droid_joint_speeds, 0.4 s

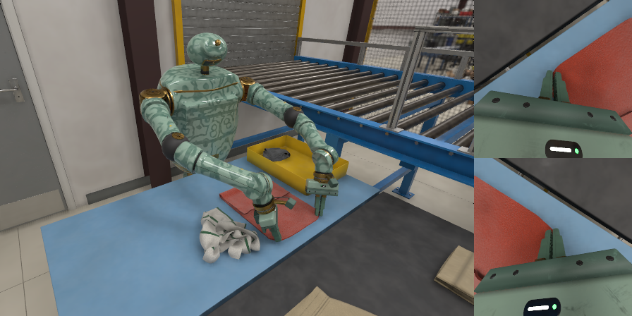R joints 90 16 -96 50 -105 63 -28, 692 -112 18, 28 26 -92, 69 -72 0, 2. L joints 87 12 -89 42 -111 70 -37, 697 106 17, 24 -25 -94, -72 -69 0, 4. Torso joints 263. Base. Camera 1117 -648 655, -68 57 -46, 63 78 3

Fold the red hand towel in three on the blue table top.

[0.18, 0.23, -0.12, 0.60, -0.16, 0.07, 0.10, 1.00, 0.14, 0.31, -0.12, 0.72, -0.15, 0.07, 0.17, 0.94, 0.000, 0.000, 0.000, 0.000]
